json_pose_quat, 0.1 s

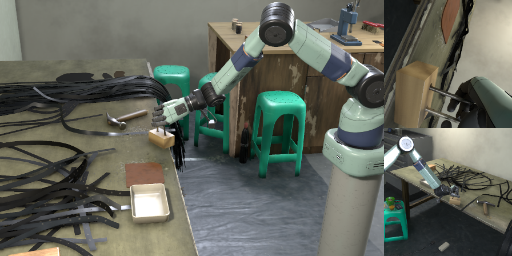R 653 -332 75, 61 -64 -47, 72 69 0, 6, tips 17 32 106, 18 62 108, 6 44 74, -10 40 66, -21 39 59. Camera 1002 1201 767, -28 -87 -41, -96 29 3
{"arm": {"position": [0.653, -0.332, 0.075], "rotation": [0.474, 0.335, 0.788, -0.204], "gripper": 0.006, "thumb": [0.017, 0.032, 0.106], "index": [0.018, 0.062, 0.108], "middle": [0.006, 0.044, 0.074], "ring": [-0.010, 0.040, 0.066], "little": [-0.021, 0.039, 0.059]}}

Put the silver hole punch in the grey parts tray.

{"arm": {"position": [0.653, -0.332, 0.076], "gripper": 0.000, "thumb": [0.017, 0.037, 0.106], "index": [0.019, 0.057, 0.108], "ring": [-0.010, 0.040, 0.065]}}
